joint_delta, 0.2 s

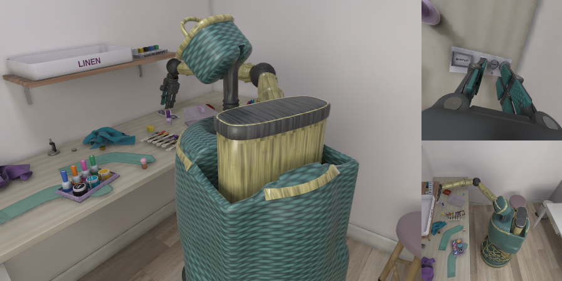R joints 110 29 74 71 102 69 -64, 990 -138 76, 34 15 -93, 91 21 37, 32. Torso joints 378. Base. Camera -613 392 597, 81 -40 -42, -46 -89 -4

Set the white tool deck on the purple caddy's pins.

R493458492429540589462500 B500500500
